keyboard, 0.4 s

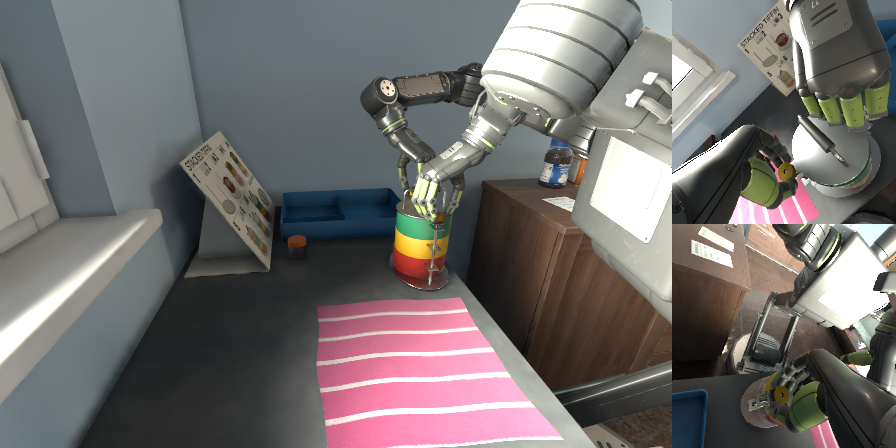R 181 245 750, -5 100 4, 85 6 -53, 21, tips 15 30 124, 22 66 125, 4 66 125, -13 61 121, -28 64 109. L 199 245 602, 6 100 -1, 100 -7 -4, 22, tips 16 -29 124, 21 -65 125, 4 -66 125, -12 -62 121, -28 -64 109. Base. Camera 420, 0 41 91, 100 1 0

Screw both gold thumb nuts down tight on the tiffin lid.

R> d2 f1 s1 e48 x15 thumb 0 -5 2 index 0 2 1 middle 0 1 1 L> d3 s3 e48 x16 thumb 0 -3 -1 index 0 3 -1 middle 0 3 -1 ring 0 2 1 little 1 3 0
